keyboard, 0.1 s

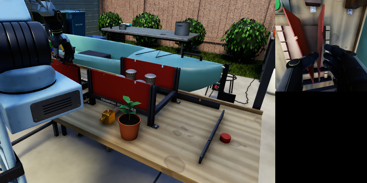R -480 382 1296, 9 99 13, 56 -16 81, 14, tips 0 -19 175, 30 17 178, 0 18 179, -30 17 178. Base. Camera 544, 1 42 91, 100 -3 0

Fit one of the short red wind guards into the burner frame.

> f5 x5 thumb 0 3 1 index 0 -3 0 middle 0 -3 0 ring 0 -4 0
